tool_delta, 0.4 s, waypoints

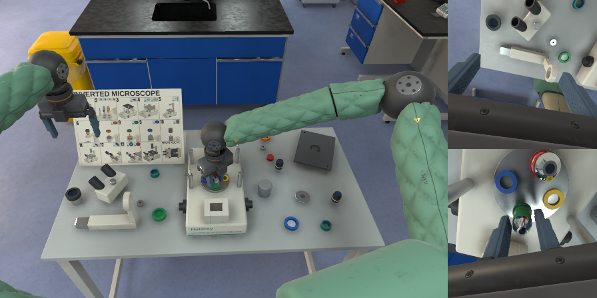R -15 833 679, 0 100 0, 81 0 59, 33. L -417 611 671, 0 100 0, 100 0 6, 110. Camera 950, 1 71 71, 100 -2 0

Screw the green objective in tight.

R500500500500500398501 L500500500500500500500
